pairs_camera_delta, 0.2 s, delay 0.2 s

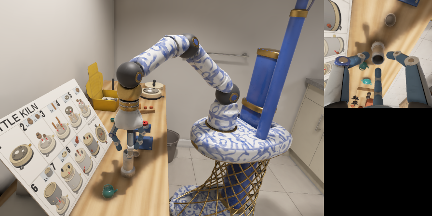R -111 136 708, -7 92 39, 96 17 -22, 47, tips 0 -31 147, 27 16 147, -27 16 147. Base. Camera 1368, 8 -91 -40

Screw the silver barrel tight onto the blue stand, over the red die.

position x=-2 y=+25 z=+11 rotation rx=+0.0 ry=-0.1 rz=+0.1 grip=-16 thumb thumb_x=+0 thumb_y=+4 thumb_z=-1 index index_x=-4 index_y=-2 index_z=-1 middle middle_x=+4 middle_y=-2 middle_z=-1
